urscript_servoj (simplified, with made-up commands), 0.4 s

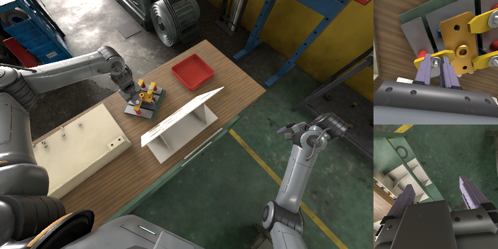R joints 25 12 -1 87 28 -115 17, 542 -360 126, 0 0 -100, -74 -67 0, 94. L joints 83 59 -104 86 -70 -2 3, 486 424 93, 0 0 -100, 92 -40 0, 22. Torso joints 569. Base. Camera 212 20 776, 34 13 -93, 37 -93 0
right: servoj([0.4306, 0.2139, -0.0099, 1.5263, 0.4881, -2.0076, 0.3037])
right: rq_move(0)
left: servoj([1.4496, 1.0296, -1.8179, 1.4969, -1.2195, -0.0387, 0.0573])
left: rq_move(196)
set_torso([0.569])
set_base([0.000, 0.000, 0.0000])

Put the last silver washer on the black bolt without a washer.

left: rq_move(169)
set_base([0.000, 0.000, 0.0001])
